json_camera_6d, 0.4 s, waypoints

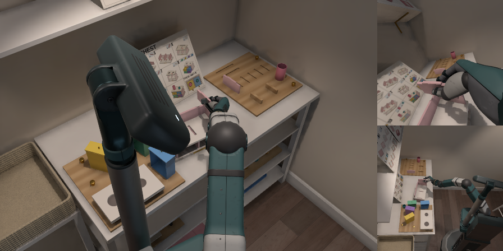R 75 -93 1431, -55 -20 81, 80 -41 44, 3, tips 15 36 124, 22 54 125, 4 55 125. Base. Camera 1980, 0 -69 -73
{"arm": {"position": [0.075, -0.093, 1.431], "rotation": [-0.245, -0.892, -0.380, 0.801, -0.407, 0.439], "gripper": 0.003, "thumb": [0.015, 0.036, 0.124], "index": [0.022, 0.054, 0.125], "middle": [0.004, 0.055, 0.125]}, "base": [0.000, 0.000, 0.000]}

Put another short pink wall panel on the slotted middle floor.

{"arm": {"position": [0.075, -0.093, 1.432], "rotation": [-0.244, -0.892, -0.380, 0.801, -0.407, 0.440], "gripper": 0.000, "thumb": [0.016, 0.052, 0.119], "index": [0.020, 0.043, 0.121], "middle": [0.004, 0.050, 0.123]}, "base": [-0.043, 0.001, -0.029]}
